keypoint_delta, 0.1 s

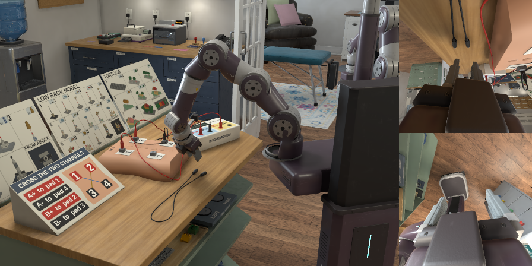R 613 546 1826, 0 100 0, 97 0 24, 94. L -18 710 1662, 28 79 55, -76 -17 63, 30. Base. Camera 1600, 0 35 94, 100 0 0

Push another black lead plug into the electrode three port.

R500500500 L502515477479497506492490525 B500500500
